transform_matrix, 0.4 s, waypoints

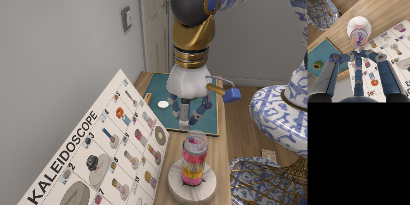R 303 499 1051, 0 0 -100, 66 75 0, 8, tips 0 -11 146, 11 6 146, -10 6 146. Base. Camera 158 806 1364, 49 -63 -61, -81 -58 -5
matrix: -0.750 0.662 0.002 0.303 0.662 0.750 -0.004 0.499 -0.004 -0.001 -1.000 1.051; gripper: 0.008; thumb: 0.000 -0.011 0.146; index: 0.011 0.006 0.146; middle: -0.010 0.006 0.146
base: 0.000 0.000 0.000

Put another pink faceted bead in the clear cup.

matrix: -0.750 0.661 0.003 0.303 0.661 0.750 0.003 0.500 0.000 0.005 -1.000 1.049; gripper: 0.000; thumb: 0.000 -0.003 0.142; index: 0.001 0.000 0.140; middle: 0.000 0.000 0.140
